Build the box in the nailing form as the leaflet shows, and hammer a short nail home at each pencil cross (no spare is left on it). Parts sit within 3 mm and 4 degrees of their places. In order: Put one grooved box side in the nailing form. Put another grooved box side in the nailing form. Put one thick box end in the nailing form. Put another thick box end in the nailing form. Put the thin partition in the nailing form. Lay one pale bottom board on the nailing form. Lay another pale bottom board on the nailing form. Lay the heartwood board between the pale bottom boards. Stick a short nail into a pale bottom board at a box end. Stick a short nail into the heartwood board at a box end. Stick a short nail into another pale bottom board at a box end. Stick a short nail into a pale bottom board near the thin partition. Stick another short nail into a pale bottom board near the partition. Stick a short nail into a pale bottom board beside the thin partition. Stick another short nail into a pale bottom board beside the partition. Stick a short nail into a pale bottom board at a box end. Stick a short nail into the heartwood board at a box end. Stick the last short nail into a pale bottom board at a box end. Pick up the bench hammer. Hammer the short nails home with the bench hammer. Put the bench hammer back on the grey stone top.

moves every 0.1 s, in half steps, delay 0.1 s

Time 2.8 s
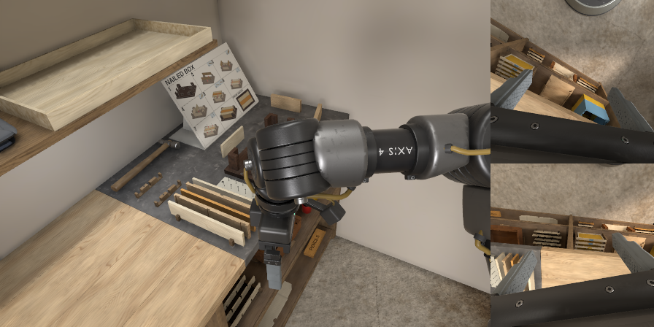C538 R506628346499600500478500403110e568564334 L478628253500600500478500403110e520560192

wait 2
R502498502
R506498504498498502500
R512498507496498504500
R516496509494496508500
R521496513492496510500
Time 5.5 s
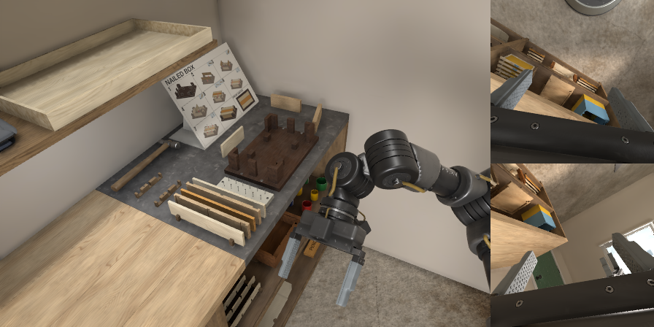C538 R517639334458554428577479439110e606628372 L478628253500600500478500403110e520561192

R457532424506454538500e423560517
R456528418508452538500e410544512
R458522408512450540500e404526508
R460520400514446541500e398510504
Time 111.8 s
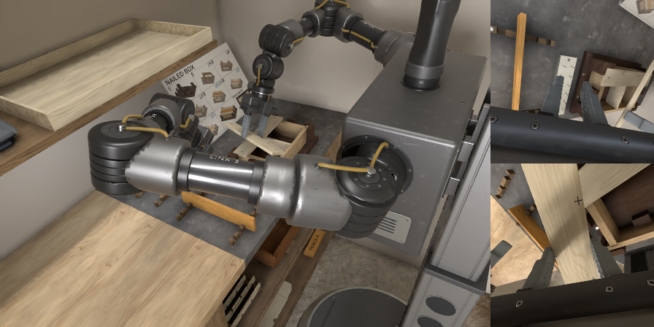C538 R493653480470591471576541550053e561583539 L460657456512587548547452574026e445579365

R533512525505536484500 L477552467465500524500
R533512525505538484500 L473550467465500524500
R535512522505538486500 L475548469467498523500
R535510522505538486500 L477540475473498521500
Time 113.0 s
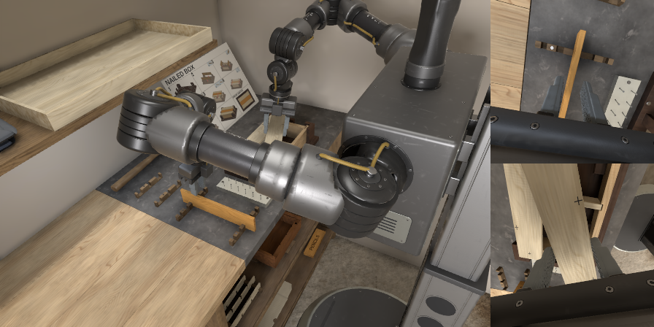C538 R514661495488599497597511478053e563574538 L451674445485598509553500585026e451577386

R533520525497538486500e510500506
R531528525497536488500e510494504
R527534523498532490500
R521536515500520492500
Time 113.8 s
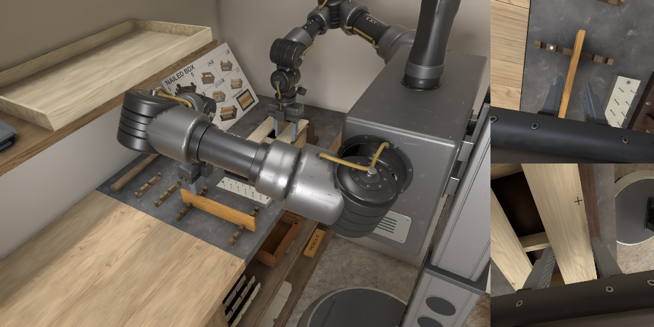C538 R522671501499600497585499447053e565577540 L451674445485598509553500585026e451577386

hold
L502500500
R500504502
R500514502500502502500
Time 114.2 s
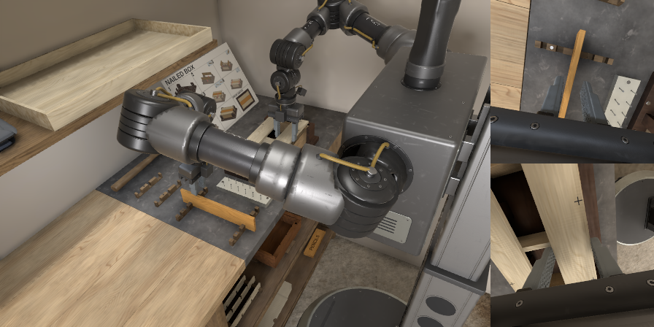C538 R522671501499600497585500447053e565578540 L451674445485598509553500585026e451577386

R500516502
hold
R502502502
R506500504
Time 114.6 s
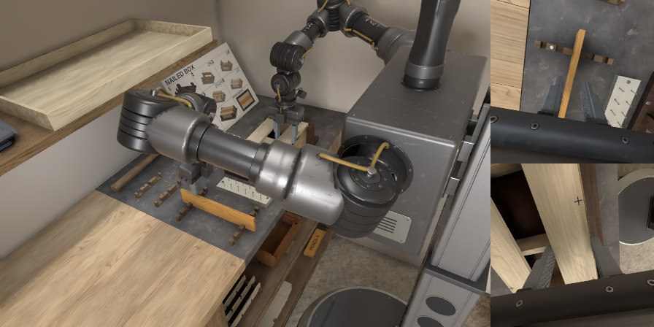C538 R522674502498600497584500446053e565579540 L451674445485598509553500585026e451577386

R506502506502500500500
R504502504
R502504502504500498500
R502506500504500496500
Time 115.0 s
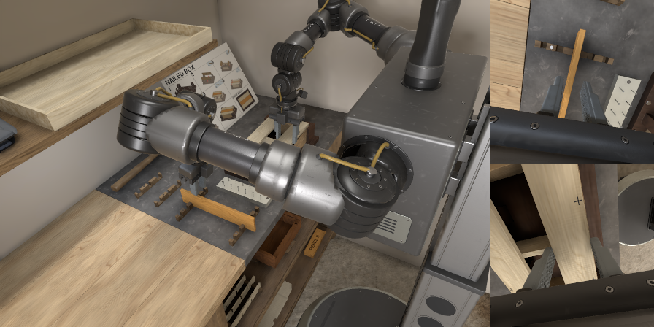C538 R523674502498600498584501446053e566580541 L451674445485598510553500585026e451577386

R502508500504500498500
R504508498
R504506498502500500500
R502504498
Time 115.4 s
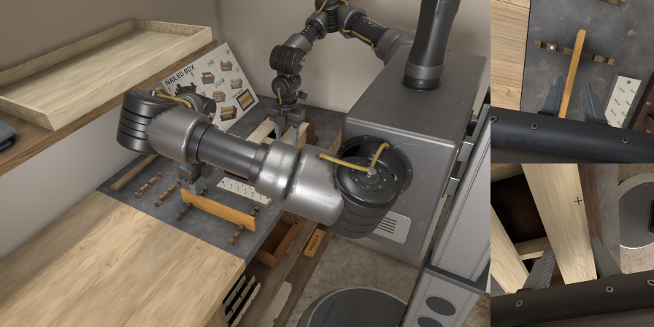C538 R523676502499600500585501447053e564580540 L451674445485598510553500585026e451577386

hold
hold
R500500500500500500511
hold
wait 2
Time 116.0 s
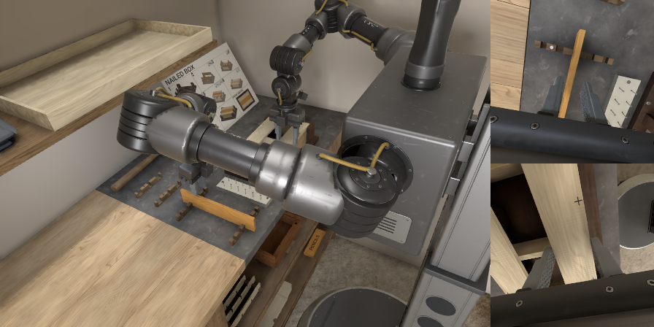C538 R523676502499600501584501446059e563580539 L451674445485598510553500585026e451577386

R500498498
hold
hold
R500500500
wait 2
L500508500
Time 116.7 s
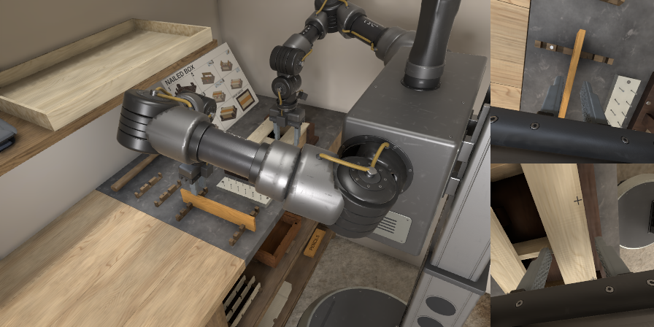C538 R523676502499600501584501446064e563580539 L451674445485598509553500585026e451577386

L500516500
L500528500
L500534500
L500538498498500500500
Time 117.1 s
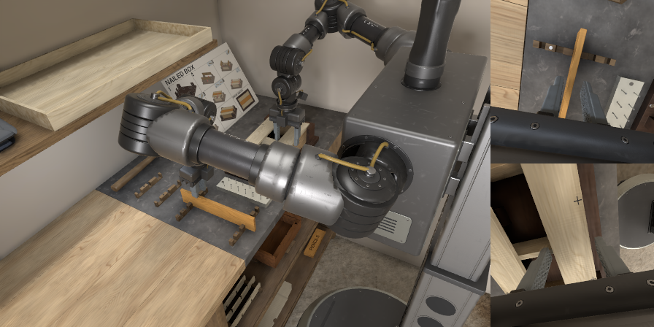C538 R523676502499600501584501446064e563580539 L451678445485598509553500585026e451579386

L500538500
L500532500
L500524500
L500512498
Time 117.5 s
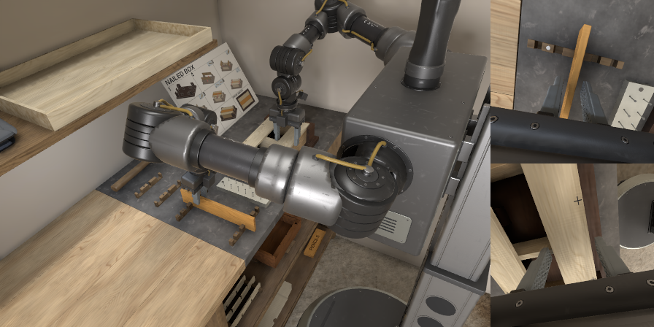C538 R523676502499600501584501446064e563580539 L451685445485599509553501585026e451584388

hold
L500500500
hold
hold
L500500500500500500474
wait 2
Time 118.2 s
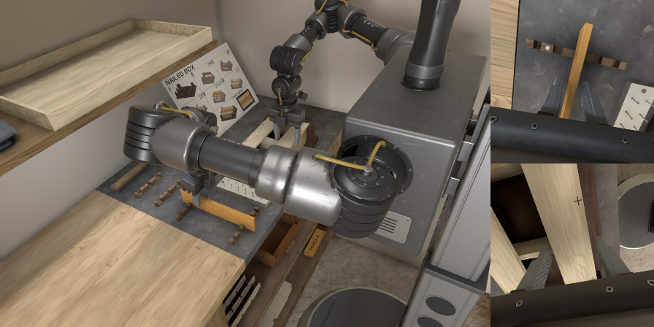C538 R523676502499600501584501446064e563580539 L451686445485599509553501585026e450585388

hold
hold
hold
hold
hold
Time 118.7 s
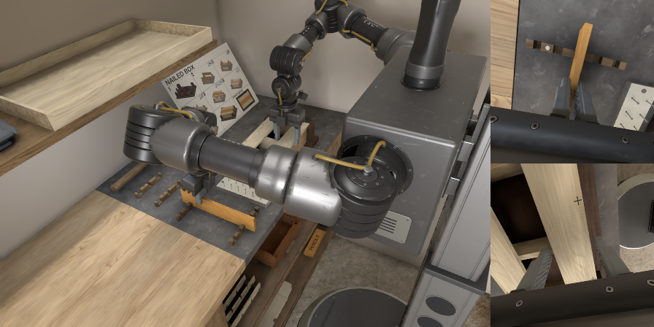C538 R523676502499600501584501446064e563580539 L451686445485599509553501585008e450585388

R500486500500500500510 L500482500
R500470498500498500500 L502464502502500500500e502470492
R492454492498488504500 L506444510510500496500e499460480
R483448487498478510500 L515436517518500489500
R475452483497468514500 L519438529525498483500
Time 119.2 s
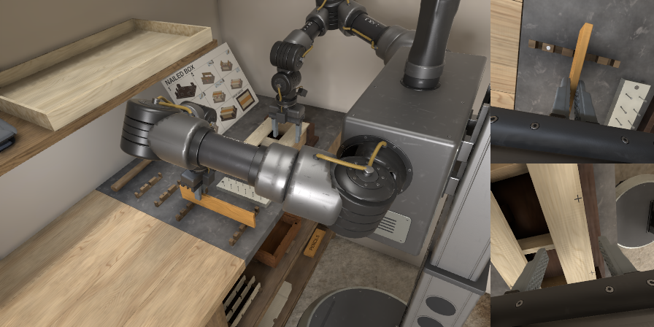C538 R523671501499600500586501449074e564577539 L451680446486598511553498585008e451581387

R471460479497464516500 L524448537531498479500
R469468479497464516500e510480500 L524456541533498479500
R469468479497464516500 L524456541535500478500
R471468479497464516500 L526454541535500478500
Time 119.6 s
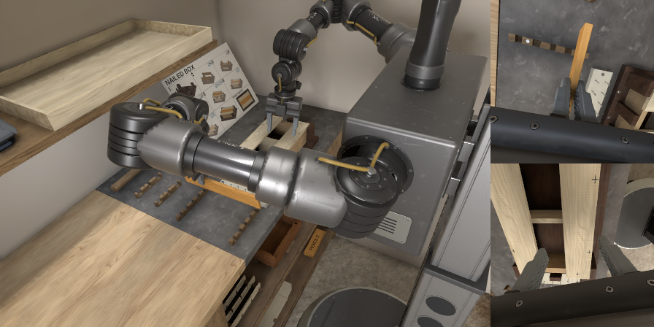C538 R518663498489599497594509469074e567573539 L455670452497596529551476583008e447579376

R473468479497464516500 L526454539535500478500
R471468479497464516500 L526452541535500478500
R469468481497464516500 L526450543535502478500
R469470479495464516500 L526450543535502478500
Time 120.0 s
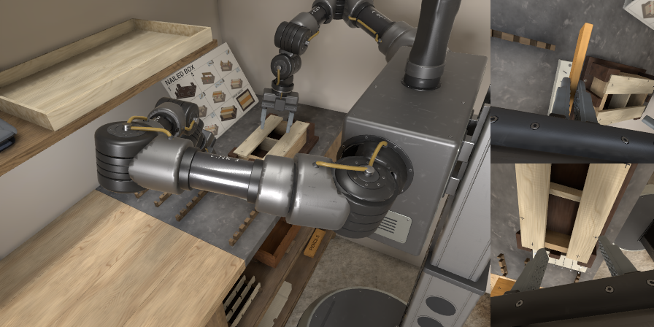C538 R512656494480598491598519492074e569570540 L460661460510586550545451575008e444583366

R469470479495464516500 L528450541535502478500
R469470477497464516500 L530450541535502478500
R469470479497464516500 L528450541533502479500
R469470477497464516500e504494500 L523458533527502481500e497528486
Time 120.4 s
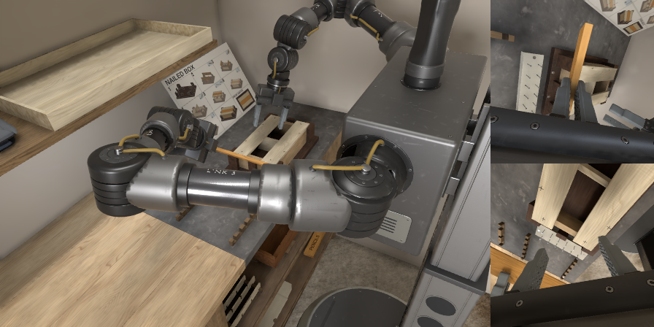C538 R506651490473595482594530515074e570570540 L465651468522570568538430560008e443589360

R469470479497464516500 L515468525521500485500
R469470479497464516500 L509482514
R471470477497462516500
R471470477497462516500 L502498500502500500500
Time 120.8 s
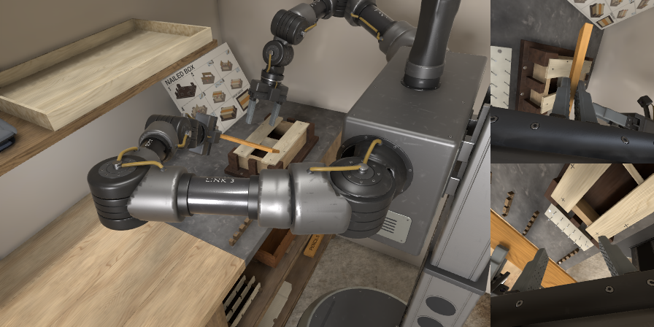C538 R500645485469591473584540536074e571569540 L469645474528557577531418549008e442594358

R471468477495464516500
R469468477495464516500
R471468477497464516500
R471468477497464514500
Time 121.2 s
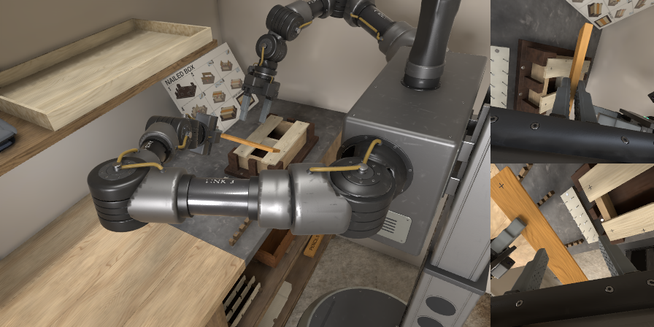C538 R494639481467587463568549554074e570570540 L469644474528556578531418548008e442594358

R473468477497466514500
R477472479497470512500
R483480485498478510500
R490488492498488506500
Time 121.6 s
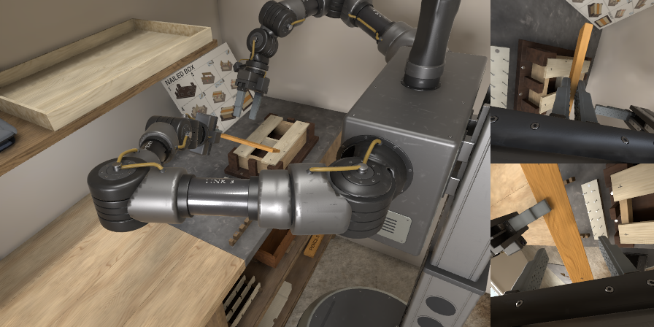C538 R489633477469583454549556567074e567569538 L469644474528556578531418548008e442594358

hold
hold
R502500500500500500500
hold
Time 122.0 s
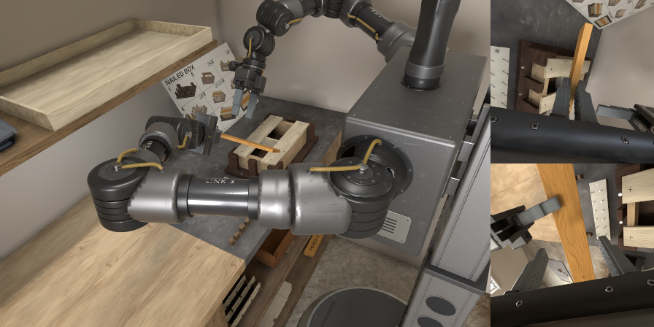C538 R488632476469582451544558569074e566569538 L469644474528556578531418548008e442594358

hold
R496512492e492498494
R491526484
R485544473502500500500
R481552467
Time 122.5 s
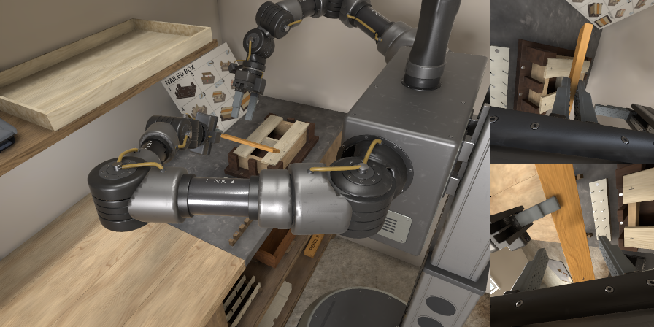C538 R487634475469582451544557569074e565569537 L469644474528556578531418548008e442594358

R481554467
R483544473
R489528482
R493518488
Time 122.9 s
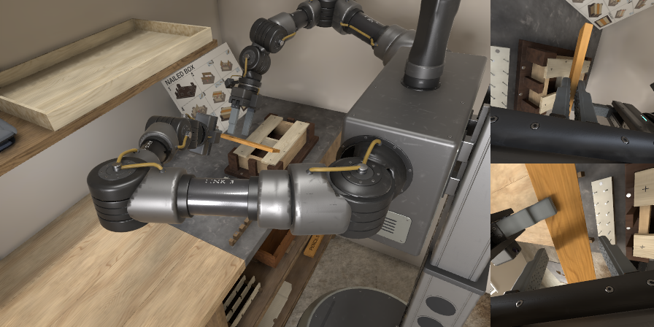C538 R483643469470582452544557570074e558575535 L469645474528556578531418548008e442594358

hold
hold
hold
R502498500500498500460
R502500500500498500460
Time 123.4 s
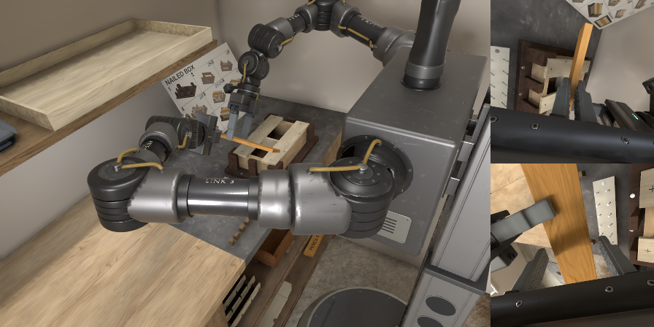C538 R482646467469582452544557570074e556576534 L469644474528556578531418548008e442594358

R500500500500500500460
R500500500500500500460
R500500500500500500490
R500500500500500500490
